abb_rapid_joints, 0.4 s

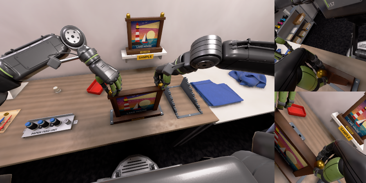R joints 124 62 -105 133 83 -67 53, 396 -171 247, -1 0 -100, 93 37 -1, 17, tips 15 31 124, 21 62 125, 3 64 126, -12 58 122, -28 60 109. L joints 96 35 -79 97 128 -84 -59, 388 61 248, 0 0 -100, 57 82 0, 17, tips 16 -30 124, 21 -62 126, 4 -63 126, -13 -55 122, -28 -57 109. Torso joints 435. Base. Camera 101 -13 553, 66 -10 -74, -15 -99 0
T_ROB_R: MoveAbsJ [123.7,61.8,-104.6,133.0,83.0,-67.1,53.5], vmax, fine, tool0;
T_ROB_R: g_MoveTo 17.1;
T_ROB_R: Set_thumb [15.2,31.2,124.2];
T_ROB_R: Set_index [21.3,62.5,125.2];
T_ROB_R: Set_middle [3.5,64.2,125.5];
T_ROB_R: Set_ring [-12.4,57.6,121.9];
T_ROB_R: Set_little [-27.7,60.1,109.4];
T_ROB_L: MoveAbsJ [95.6,34.9,-78.9,96.8,128.2,-84.4,-59.3], vmax, fine, tool0;
T_ROB_L: g_MoveTo 17.3;
T_ROB_L: Set_thumb [15.8,-29.8,124.5];
T_ROB_L: Set_index [21.3,-61.7,125.9];
T_ROB_L: Set_middle [3.5,-62.7,125.6];
T_ROB_L: Set_ring [-12.5,-55.2,122.0];
T_ROB_L: Set_little [-27.8,-57.5,109.0];
Set_torso [435.3];
Set_base [0.0,0.0,0.0];

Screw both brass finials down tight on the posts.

T_ROB_R: MoveAbsJ [126.7,47.3,-106.3,133.7,79.2,-88.2,101.0], vmax, fine, tool0;
T_ROB_R: g_MoveTo 2.4;
T_ROB_R: Set_thumb [16.2,39.2,122.2];
T_ROB_R: Set_index [21.3,58.5,124.2];
T_ROB_R: Set_middle [3.5,61.2,124.5];
T_ROB_R: Set_ring [-12.4,57.5,121.9];
T_ROB_R: Set_little [-27.8,60.4,109.4];
T_ROB_L: MoveAbsJ [94.7,22.3,-77.9,84.2,130.6,-106.9,-89.5], vmax, fine, tool0;
T_ROB_L: g_MoveTo 2.1;
T_ROB_L: Set_thumb [15.8,-39.0,122.2];
T_ROB_L: Set_index [21.3,-55.7,123.8];
T_ROB_L: Set_middle [3.5,-59.6,124.6];
T_ROB_L: Set_ring [-12.5,-55.1,122.0];
T_ROB_L: Set_little [-27.7,-58.3,108.9];
Set_torso [436.5];
Set_base [0.1,0.0,0.0];
